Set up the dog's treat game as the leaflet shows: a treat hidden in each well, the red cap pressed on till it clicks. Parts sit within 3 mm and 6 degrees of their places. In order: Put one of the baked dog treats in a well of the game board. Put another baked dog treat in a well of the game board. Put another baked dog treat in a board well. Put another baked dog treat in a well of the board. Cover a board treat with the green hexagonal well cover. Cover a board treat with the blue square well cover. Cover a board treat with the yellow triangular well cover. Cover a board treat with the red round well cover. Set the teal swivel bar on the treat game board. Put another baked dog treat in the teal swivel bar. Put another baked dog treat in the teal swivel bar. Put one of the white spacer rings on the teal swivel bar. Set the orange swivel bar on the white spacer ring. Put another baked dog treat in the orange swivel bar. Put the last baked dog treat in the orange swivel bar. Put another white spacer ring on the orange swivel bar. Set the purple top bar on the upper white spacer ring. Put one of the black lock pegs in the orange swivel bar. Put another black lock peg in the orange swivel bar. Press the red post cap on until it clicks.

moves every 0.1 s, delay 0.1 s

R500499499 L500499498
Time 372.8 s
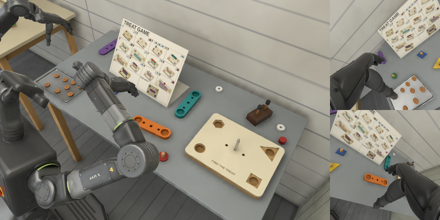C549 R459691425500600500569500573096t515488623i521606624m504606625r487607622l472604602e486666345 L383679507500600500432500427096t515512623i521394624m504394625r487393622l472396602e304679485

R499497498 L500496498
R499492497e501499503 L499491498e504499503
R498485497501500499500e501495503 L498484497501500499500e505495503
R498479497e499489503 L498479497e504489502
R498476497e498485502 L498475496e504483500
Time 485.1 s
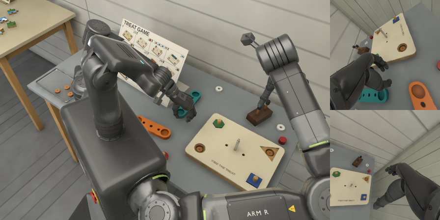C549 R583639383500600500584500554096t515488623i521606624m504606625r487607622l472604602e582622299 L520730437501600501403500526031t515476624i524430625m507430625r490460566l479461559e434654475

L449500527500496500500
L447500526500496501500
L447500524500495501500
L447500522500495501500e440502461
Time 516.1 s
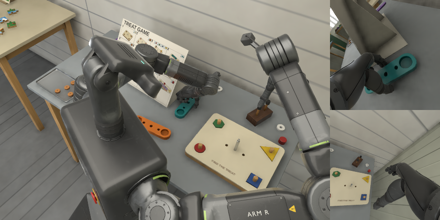C549 R583639383500600500584500554096t515488623i521606624m504606625r487607622l472604602e582622299 L532748474500600500583500444066t515494625i524413626m506413626r490460566l479461560e481673465

Lt500490500i500510500m500511500
Lt500491500i500504500m500502500
Lt500498499m500502499
Lt501489498i499505499m500506498r500499498l500499498
Lt502481497i499511498m500512497r500500497l501500497
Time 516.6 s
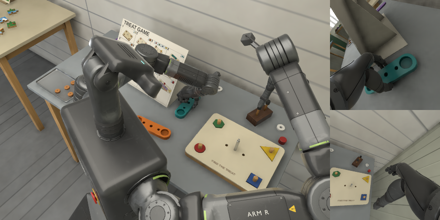C549 R583639383500600500584500554096t515488623i521606624m504606625r487607622l472604602e582622299 L532748474500600500583500444051t515487625i524421626m506421626r490460566l479461560e481673465

Lt502478496i499512498m500512497l501500497
Lt501476496i499513498m499513497r500500497l501500497
Lr500500497
Lr500500497l500500498
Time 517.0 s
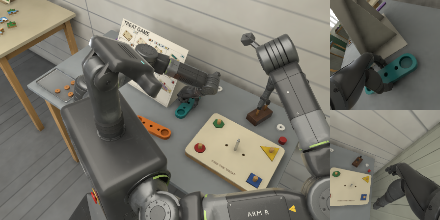C549 R583639383500600500584500554096t515488623i521606624m504606625r487607622l472604602e582622299 L532749474500600500583500444049t515486624i524423625m507423625r490460563l479461556e481673465

Lt502475496r500500497l500500498
hold
Lr500499497l500499498
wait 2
Lt501475495r499499499l500499499
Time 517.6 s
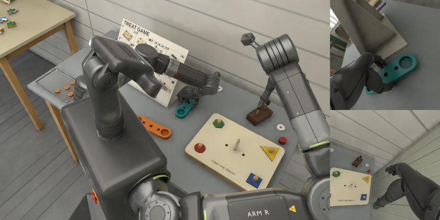C549 R583639383500600500584500554096t515488623i521606624m504606625r487607622l472604602e581622299 L532748474500600500583500444049t515486624i524423625m506423625r491459558l479460553e481673465

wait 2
L499489499r500499499l500499499
L501480498500501500500
L508472493500507500500e504484502
L516470486500513500500
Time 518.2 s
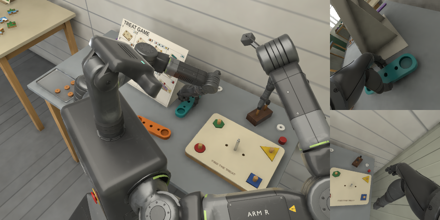C549 R583639383500600500584500554096t515488623i521606624m504606625r487607622l472604602e581622299 L532745474500600500583500444049t515486624i524423625m506423625r490458556l478458551e480672465

L523471480500518500500
L526476477500520500500
L527480476500521500500
L527482476500521500500
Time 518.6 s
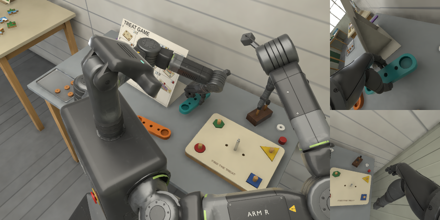C549 R583639383500600500584500554096t515488623i521606624m504606625r487607622l472604602e582622299 L540735468500600500568500427048t515486624i524423625m506423625r490458556l478458551e484666464

L526483476500521500500
L525484475500521500500e516489491
L524484474500521499500e516487491
L523484473500521499500
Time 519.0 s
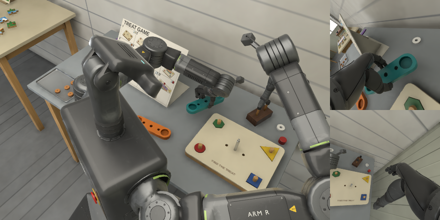C549 R583639383500600500584500554096t515488623i521606624m504606625r487607622l472604602e582622299 L551728458499600500544500410048t515486624i524423625m506423625r490458556l478458551e491662461

L522483471500521500500
L521484469500521500500
L520483467500521499500
L518485466500521499500e512489490
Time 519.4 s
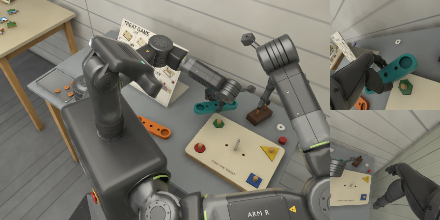C549 R583639383500600500584500554096t515488623i521606624m504606625r487607622l472604602e582622299 L561722447499600500516500401048t515486624i524423625m506423625r490458556l478458551e497658457

L517484464500521500500e514488488
L516484463500521500500e513489488
L514484461500521500500e513491487
L513484461500520499500e512490487
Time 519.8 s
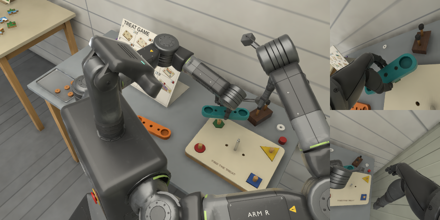C549 R583639383500600500584500554096t515488623i521606624m504606625r487607622l472604602e582622299 L569717433500600500487500401048t515486624i524423625m506423625r490458556l478458551e502654453

L513485459499520500500e513491486
L513486459499521500500e513491485
L512489461500520500500
L511493464500519499500
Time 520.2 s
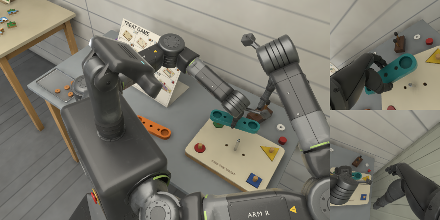C549 R583639383500600500584500554096t515488623i521606624m504606625r487607622l472604602e582622299 L575711417499600500459500409048t515486624i524423625m506423625r490458556l478458551e507650447

L508502473500514500500
L505508484500509500500
L502507493
hold
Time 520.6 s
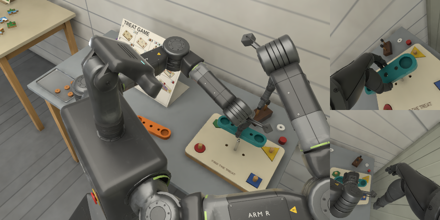C549 R583639383500600500584500554096t515488623i521606624m504606625r487607622l472604602e582622299 L579711405499600501442500419048t515486624i524423625m506423625r490458556l478458551e511650443

L498499500499500499500
hold
hold
L499508500
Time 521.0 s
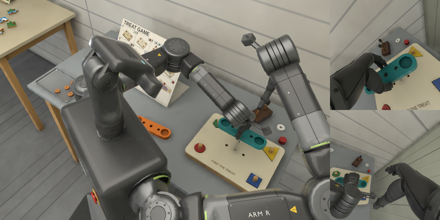C549 R583639383500600500584500554096t515488623i521606624m504606625r487607622l472604602e582622299 L579712405500600500441500420048t515486624i524423625m506423625r490458556l478458551e511651443

L499518500
L499521500
L499516500
L498512500e501504499
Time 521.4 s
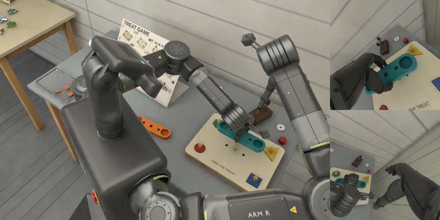C549 R583639383500600500584500554096t515488623i521606624m504606625r487607622l472604602e582622299 L579718405500600500441500420048t515486624i524423625m506423625r490458556l478458551e511654442

L498511500
L499511500
L499512501
L498519501
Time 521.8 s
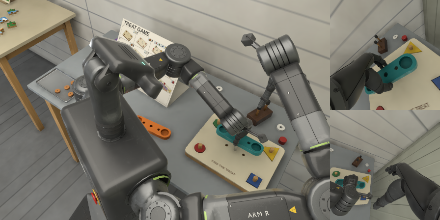C549 R583639383500600500584500554096t515488623i521606624m504606625r487607622l472604602e581622299 L579723405500600500441500420048t515486624i524423625m506423625r490458556l478458551e512657442

L498525500
L499529499
L499527500e501513495
L499521500
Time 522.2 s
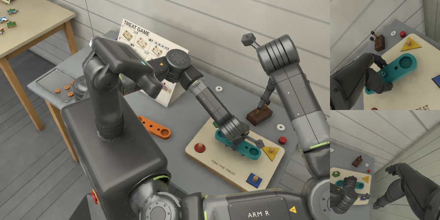C549 R583639383500600500584500554096t515488623i521606624m504606625r487607622l472604602e582622299 L579733405500600500441500419048t515486624i524423625m506423625r490458556l478458551e512663440

L498514500
L498507500500500500500
hold
hold
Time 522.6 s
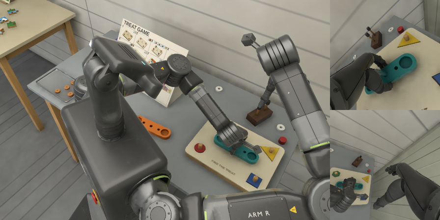C549 R583639383500600500584500554096t515488623i521606624m504606625r487607622l472604602e582622299 L579740405500600500441500419048t515486624i524423625m506423625r490458556l478458551e512666439

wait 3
L498498501
hold
hold
L498499501
L498500501
Lt500476496m500513497r500499499
Lt500482498i499509499m500510498
L499500500t500494500i500503500m500503500r500499500
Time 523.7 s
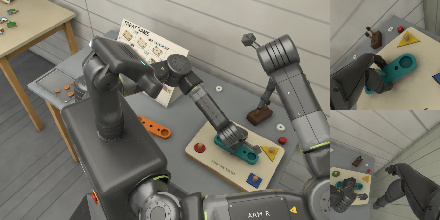C549 R583639383500600500584500554096t515488623i521606624m504606625r487607622l472604602e581622299 L579740405500600500441500420049t515486624i524423625m506423626r490458556l478458551e512666439

Lt500501500i500499500m500499500r500501501
Lt500501500i500499500m500499500
L498499500t500501500i500498500m500498500
Lt500502500i500498500m500498500
Lt500505500i500494500m500494500r500500501l500501501
Lt500504500m500494500r500501504
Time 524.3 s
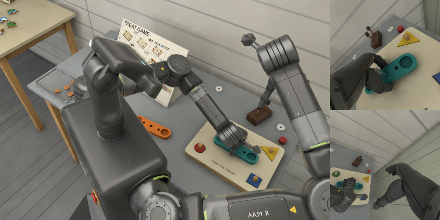C549 R583639383500600500584500554096t515488623i521606624m504606625r487607622l472604602e582622299 L579740405500600500441500420054t515489625i524420626m506420626r490458557l478458551e512666439

Lt500502500l501502505
Lr500501507l500501503
Ll501502504
Lr500500504l501502503
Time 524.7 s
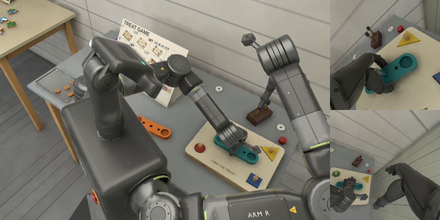C549 R583639383500600500584500554096t515488623i521606624m504606625r487607622l472604602e581622299 L579740405500600500441500420063t515492625i524415626m506414626r490460561l478460555e512666439

Lr500500502l501501503
hold
hold
L499486501t500501500i500498500m500499500l500500501
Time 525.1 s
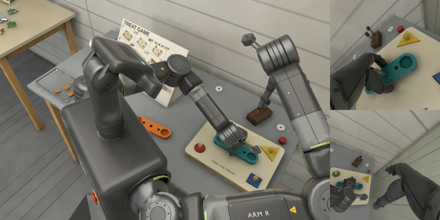C549 R583639383500600500584500554096t515488623i521606624m504606625r487607622l472604602e582622299 L579740405500600500441500420063t515492625i524415626m506414626r490460566l479462558e512666439

L499472501i500499500m500501500l500499502
L499456500t500499500i500500499
L497449501500499500500i500502500m500503500e499471507
L488450510500496500500t500493500i500507500m500508500e492470515
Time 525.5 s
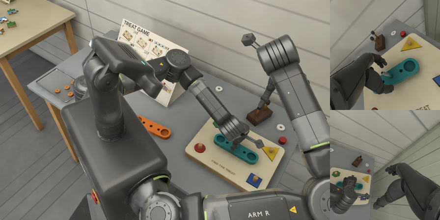C549 R583639383500600500584500554096t515488623i521606624m504606625r487607622l472604602e582622299 L579729405500600500441500419063t515492625i524414625m506415626r490460566l479461560e511662441

L476461521500493500500t500489499i500511500m500511499e484476523
L464479532500490501500t500489500i500510500m500506500e476487530
L458491538500488500500t500497500i500505500m500504500e470494533
L454501541500487500500t500497500i500502500m500502500e466500534
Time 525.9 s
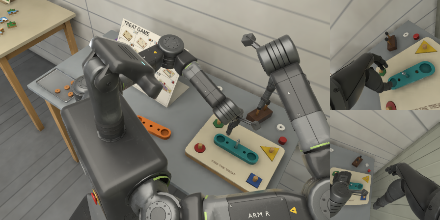C549 R583639383500600500584500554096t515488623i521606624m504606625r487607622l472604602e582622299 L569716414500600500450500414042t515482624i524425625m506424626r490460566l479461560e506652449

L454504541500487500500t500497499i500503499m500504499l500500499e464501532
L455505540500487501500t500499500i500501500m500501500e463503529
L455504541500487501500t500496500i500503500m500502500e460501527
L455505540500487501500t500501500i500499500m500499500e458502525
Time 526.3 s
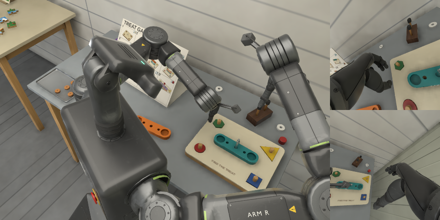C549 R583639383500600500584500554096t515488623i521606624m504606625r487607622l472604602e581622299 L551717430501600500466500406038t515480624i524427625m506427625r490460566l479461559e491652462

L454505540500487501500i500499500e456500523
L455504540500487501500
L455504539500487500500
L454504539500487500500
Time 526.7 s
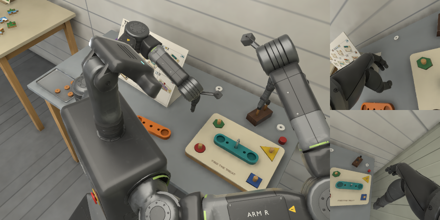C549 R583639383500600500584500554096t515488623i521606624m504606625r487607622l472604602e582622299 L532719446500600500483500401039t515481624i524427625m506426625r490460566l479461559e473653471

L453505537501487500500
L452504536501487501500e448499508
L451504535500487501500e447497504
L451504533500487500500
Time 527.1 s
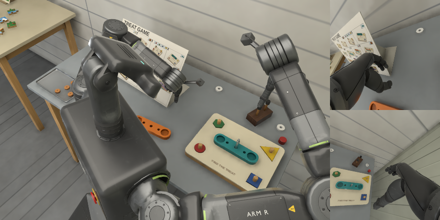C549 R583639383500600500584500554096t515488623i521606624m504606625r487607622l472604602e582622299 L513721461500600500501500400039t515481624i524426625m506426625r490460566l479461559e452654476

L449504532500487500500
L449504529500487500500
L448504528500487500500
L447504526501487501500
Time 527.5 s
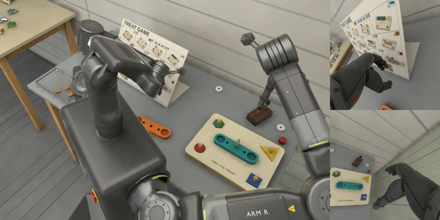C549 R583639383500600500584500554096t515488623i521606624m504606625r487607622l472604602e582622299 L493723474500600499520499402039t515481624i524426625m506426625r490460566l479461559e428654475

L446503525501487501500
L445503524501487500500
L445503522500488500500
L444504520500488500500
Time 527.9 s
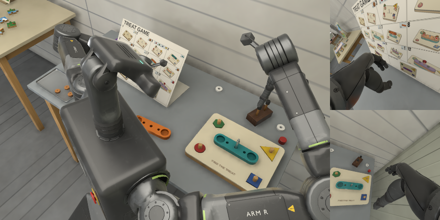C549 R583639383500600500584500554096t515488623i521606624m504606625r487607622l472604602e582622299 L471725484500600500537500407039t515481624i524426625m506426625r490460566l479461559e407654467

L444504519500488500500e457498471
L444504517500487500500e462500470
L444503516501487501500e465500469
L444503515501488501500e469498469
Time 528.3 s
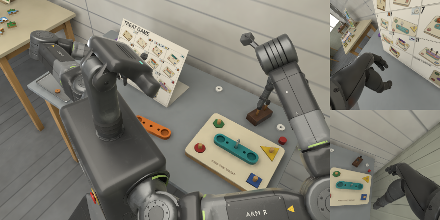C549 R582638383500600500584500554096t515488623i521606624m504606625r487607622l472604602e582622299 L448727492500600499552499415039t515481624i524426625m506426625r490460566l479461559e390653455

L443504515500488500500e471497468
L443504515500488500500e477497471
L442504515500488500500e480499472
L443503515500488501500
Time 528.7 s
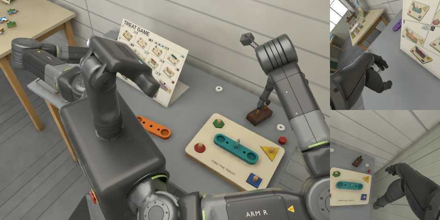C549 R582639383500600500584500554096t515488623i521606624m504606625r487607622l472604602e582622299 L424729498500600500566500424039t515481624i524426625m506426625r490460566l479461559e378652442

L443502515501488500500
L444503515501488500500
L443504515500488501500
L445503515500488501500e495503491
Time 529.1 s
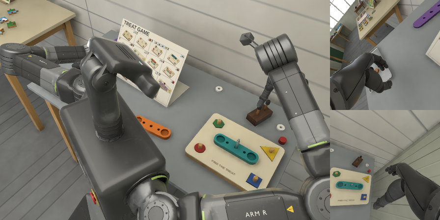C549 R582638383500600500584500554096t515488623i521606624m504606625r487607622l472604602e582622299 L401731504501600500577500437039t515481624i524426625m506426625r490460566l479461559e373651433

L450503514500489500500
L460502510501491500500
L472501507501494501500
L486499504
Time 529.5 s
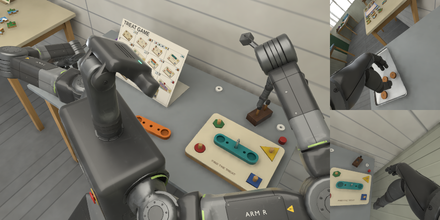C549 R582638383500600500584500554096t515488623i521606624m504606625r487607622l472604602e582622299 L382733508501600500585499448039t515481624i524426625m506426625r490460566l479461559e371652430

hold
hold
hold
hold
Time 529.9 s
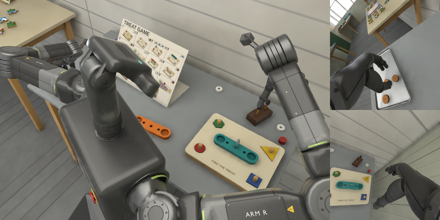C549 R582638383500600500584500554096t515488623i521606624m504606625r487607622l472604602e582622299 L379733509500600500586500449039t515481624i524426625m506426625r490460566l479461559e371652430

hold
L503499499
L504499499
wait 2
L501501500
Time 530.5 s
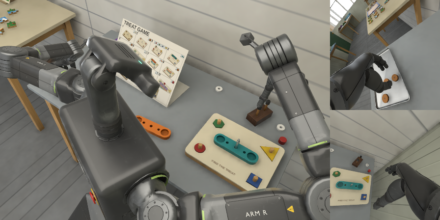C549 R582638383500600500584500554096t515488623i521606624m504606625r487607622l472604602e582622299 L380733509500600500586500449039t515481624i524426625m506426625r490460566l479461559e371652430

L501511499
L501523499500499500500
L502530499
L502530499
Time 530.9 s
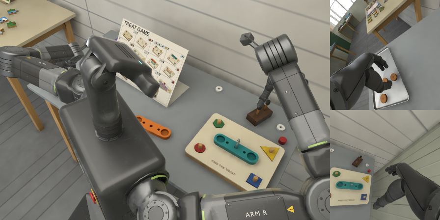C549 R582638383500600500584500554096t515488623i521606624m504606625r487607622l472604602e582622299 L380737509500600500586500449039t515481624i524426625m506426625r490460566l479461559e372652432

L502522499
L501514500
L501507500
hold
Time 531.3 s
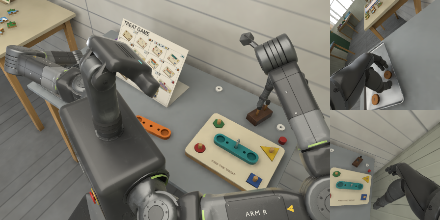C549 R582638383500600500584500554096t515488623i521606624m504606625r487607622l472604602e582622299 L380748509500600500586500450039t515481624i524426625m506426625r490460566l479461559e374655436

hold
Lt500498500i500502500m500502500
Lt500492500i500508500m500508500
Lt500489500i500511500m500512500
Lt500489500i500511500m500511500
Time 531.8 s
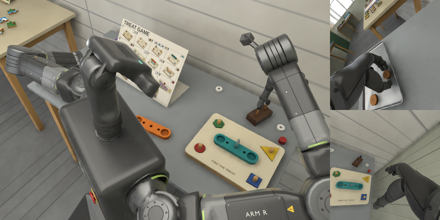C549 R582638383500600500584500554096t515488623i521606624m504606625r487607622l472604602e582622299 L380748509500600500586500450035t515478624i524429625m506429625r490460566l479461559e375655436

Lt500495500i500505500m500505500
Lt500500499i499500500m500501499
L501499499t501497498i499500499m500502498r500500498l500500499
Lt501496499r500500497l500500497
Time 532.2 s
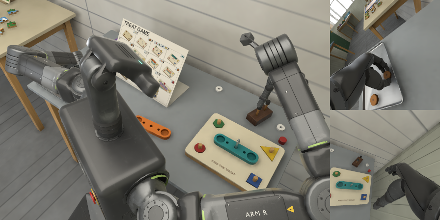C549 R582638383500600500584500554096t515488623i521606624m504606625r487607622l472604602e582622299 L380748509500600500586500450022t515473625i524437626m506436626r490460566l479461559e375655436

Lt500494499i500503499m500504499
Li500503500m500503500r500499498
Lr500499498l500499498
hold
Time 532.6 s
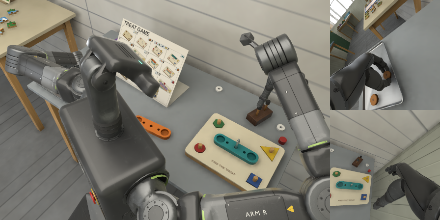C549 R582638383500600500584500554096t515488623i521606624m504606625r487607622l472604602e582622299 L380748509500600500586500450022t515473624i524437625m506436625r490460563l478461556e375655436

L501494500e497502495
L501486499
L510478496500503500500
L525475490500507500500
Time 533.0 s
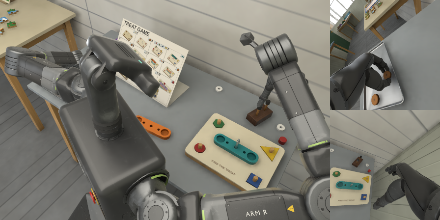C549 R582638383500600500584500554096t515488623i521606624m504606625r487607622l472604602e582622299 L380746509500600500587500450022t515473624i524437626m506436626r490459561l478460555e374655435

L541478485500511500500
L551484481500514500500
L557490479500516500500
L558493478500516500500e504499507
